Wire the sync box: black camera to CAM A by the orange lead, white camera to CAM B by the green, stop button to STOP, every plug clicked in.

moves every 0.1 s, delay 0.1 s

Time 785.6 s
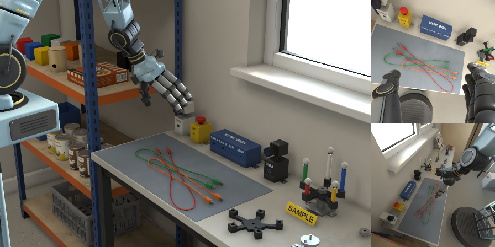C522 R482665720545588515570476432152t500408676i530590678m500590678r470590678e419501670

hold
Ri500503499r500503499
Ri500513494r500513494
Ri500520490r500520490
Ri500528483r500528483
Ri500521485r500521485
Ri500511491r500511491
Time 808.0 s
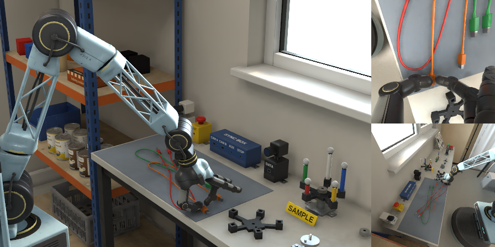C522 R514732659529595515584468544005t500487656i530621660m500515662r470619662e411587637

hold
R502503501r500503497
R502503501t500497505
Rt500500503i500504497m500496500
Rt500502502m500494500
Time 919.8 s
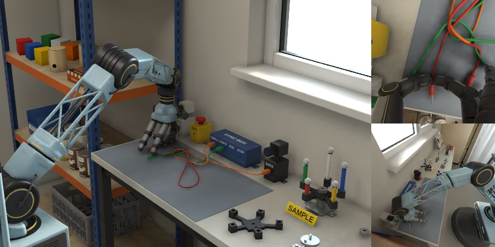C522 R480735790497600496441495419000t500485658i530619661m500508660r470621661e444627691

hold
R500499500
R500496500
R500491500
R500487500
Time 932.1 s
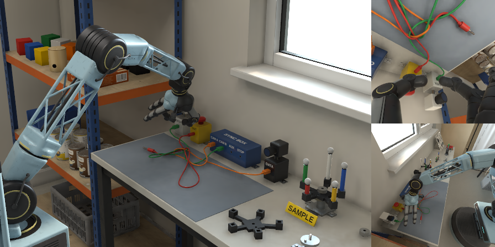C522 R493711787501588548403489521024t500476657i530624657m500523660r470625657e438607665

R481497488507484477500
R479499487504483477500
R478501487499482479500
R477503487494481481500
R477505488488480485500
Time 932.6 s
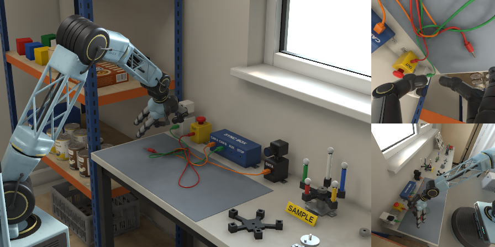C522 R483710781517580557404526492024t500476657i530625657m500523660r470625657e427597654

R478506488484481489500
R480508490480481493500
R482509491477482497500
R485511492476483501500e509511523
R487513493475484504500e516516527
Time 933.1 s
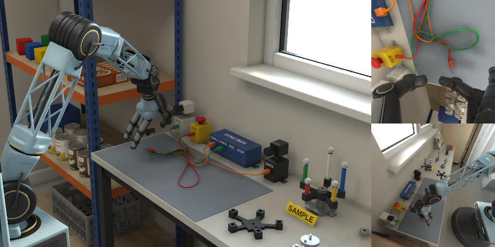C522 R473714775514592536418531452024t500476657i530625657m500523660r470625657e421595657

R488515495476484506500e523522531
R490517497477485507500e526525533
R492517498481487507500e523525530
R495516498485491506500
R497513499491495504500
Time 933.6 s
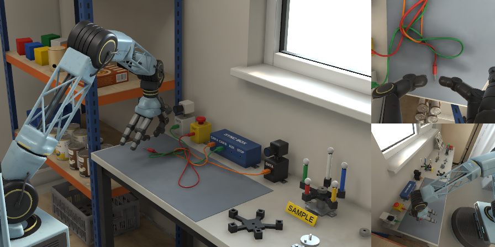C522 R467722773500600503433502426024t500476657i530625657m500523660r470625657e430604670

R498508500495497502500
R499503500
R500501500
hold
hold
R502503498
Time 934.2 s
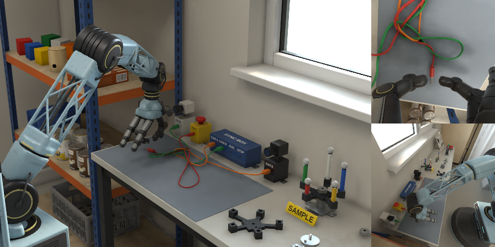C522 R466725772497600496436495424024t500476657i530625657m500523660r470625657e434609675

R505506497
R509511495500499500500
R510514494
R508516494
R505516496
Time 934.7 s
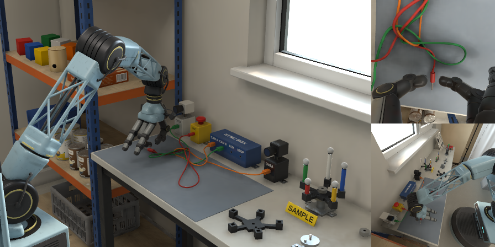C522 R469729770497600496436495423024t500476657i530625657m500523660r470625657e436610675

R502515499
R501513499
R500508500
R500504500
hold
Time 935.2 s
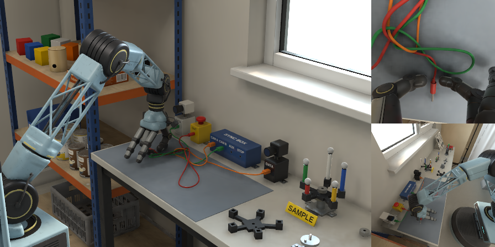C522 R471736769497600496436495423024t500476657i530625657m500523660r470625657e438612676

Rt500500501
hold
Rt500499501
Rt500499501
Rt500502501m500497500
Rt500504501m500496501
Rm500496501
Rt500504500m500495500
Rt500503500m500495500
